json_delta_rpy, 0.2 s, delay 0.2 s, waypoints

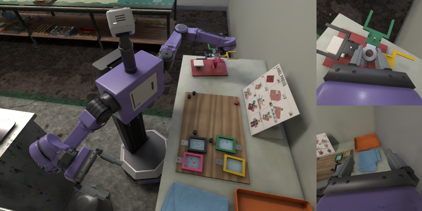R 400 -412 432, 87 34 -36, 37 -93 3, 94. L 175 752 157, -52 43 -74, 64 77 0, 38. Base. Camera 645 -428 986, -45 45 -77, 76 65 -5

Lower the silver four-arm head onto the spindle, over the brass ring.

{"right": {"position": {"x": 0.0, "y": -1.1, "z": -0.5}, "rotation": {"roll": 0.1, "pitch": 0.0, "yaw": 0.0}}, "left": {"position": {"x": 0.3, "y": -1.5, "z": -9.6}, "rotation": {"roll": 0.1, "pitch": 0.1, "yaw": 0.0}, "grip": 0.00}}
